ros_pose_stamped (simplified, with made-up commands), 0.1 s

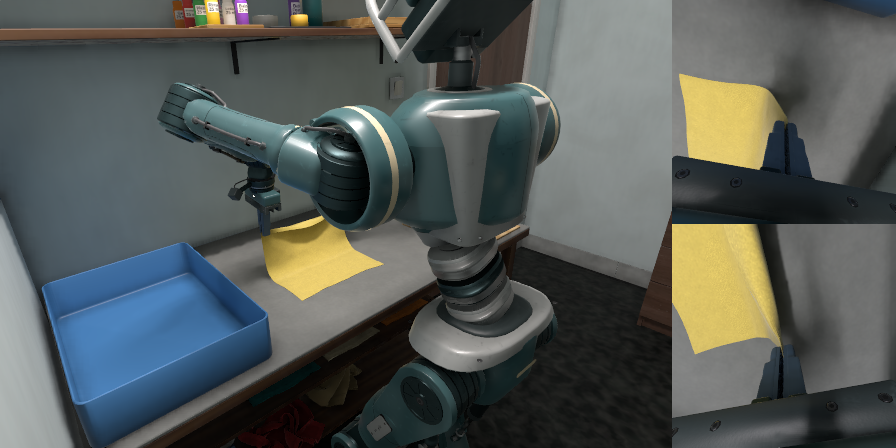R 517 -114 129, 7 -1 -100, 100 1 7, 2. L 513 138 130, 8 0 -100, 100 0 8, 2. Base. Camera -396 584 570, 73 -55 -40, -61 -79 -4
right_pose: {position: {x: 0.5166, y: -0.1141, z: 0.1286}, orientation: {x: 0.705, y: 0.709, z: 0.019, w: 0.028}}
right_gripper: {position: 0.0022}
left_pose: {position: {x: 0.5125, y: 0.1377, z: 0.1301}, orientation: {x: 0.707, y: 0.706, z: 0.026, w: 0.027}}
left_gripper: {position: 0.0021}
base: {forward: 0.0000, left: 0.0000, turn_left: 0.000}

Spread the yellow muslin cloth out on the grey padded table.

right_pose: {position: {x: 0.5108, y: -0.1150, z: 0.1286}, orientation: {x: 0.705, y: 0.709, z: 0.019, w: 0.027}}
right_gripper: {position: 0.0000}
left_pose: {position: {x: 0.5062, y: 0.1377, z: 0.1292}, orientation: {x: 0.704, y: 0.710, z: 0.022, w: 0.027}}
left_gripper: {position: 0.0000}
base: {forward: 0.0000, left: -0.0001, turn_left: 0.000}
